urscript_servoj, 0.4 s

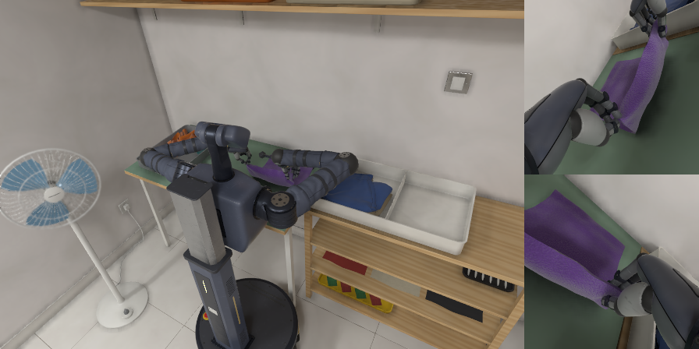R joints 96 23 -101 116 51 -81 96, 494 -5 863, 3 0 -100, 100 7 3, 0, tips 15 39 125, 22 53 126, 3 50 127, -13 47 122, -27 49 109. L joints 47 79 -50 124 83 -41 -1, 476 241 882, 18 -16 -97, -71 66 -24, 0, tips 15 -43 122, 23 -55 124, 6 -50 123, -10 -43 56, -22 -42 51. Torso joints 582. Base. Camera -640 -687 1880, 64 48 -60, 54 -84 -9
servoj([1.6752, 0.3961, -1.7700, 2.0319, 0.8968, -1.4153, 1.6771]) # right
rq_move(255) # right
set_thumb([0.015, 0.039, 0.125]) # right
set_index([0.022, 0.053, 0.126]) # right
set_middle([0.003, 0.050, 0.127]) # right
set_ring([-0.013, 0.047, 0.122]) # right
set_little([-0.027, 0.049, 0.109]) # right
servoj([0.8172, 1.3837, -0.8746, 2.1716, 1.4425, -0.7122, -0.0097]) # left
rq_move(255) # left
set_thumb([0.015, -0.043, 0.122]) # left
set_index([0.023, -0.055, 0.124]) # left
set_middle([0.006, -0.050, 0.123]) # left
set_ring([-0.010, -0.043, 0.056]) # left
set_little([-0.022, -0.042, 0.051]) # left
set_torso([0.582])
set_base([0.000, 0.000, 0.0000])

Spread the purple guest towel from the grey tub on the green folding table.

servoj([1.6784, 0.3965, -1.7685, 2.0425, 0.8962, -1.4227, 1.6844]) # right
rq_move(254) # right
set_thumb([0.017, 0.058, 0.118]) # right
set_index([0.021, 0.044, 0.123]) # right
set_middle([0.004, 0.044, 0.124]) # right
servoj([0.8156, 1.3943, -0.8731, 2.1827, 1.4419, -0.7067, -0.0049]) # left
set_thumb([0.016, -0.048, 0.120]) # left
set_index([0.022, -0.051, 0.123]) # left
set_middle([0.006, -0.049, 0.122]) # left
set_little([-0.021, -0.042, 0.051]) # left
set_base([-0.007, 0.000, -0.0003])
